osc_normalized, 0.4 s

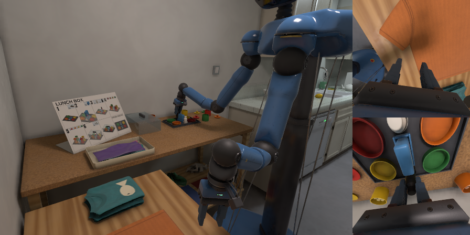R 497 -588 73, 17 -26 -95, 83 56 0, 25. L 404 529 49, 12 1 -99, 99 10 12, 47. Base. Camera 516 1020 516, -1 -96 -29, -100 0 2

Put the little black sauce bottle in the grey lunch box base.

[0.001, 0.000, -0.086, 0.000, 0.000, 0.000, 0.55, 0.000, 0.000, 0.000, 0.000, 0.000, 0.000, 0.00, 0.000, 0.000, 0.000]
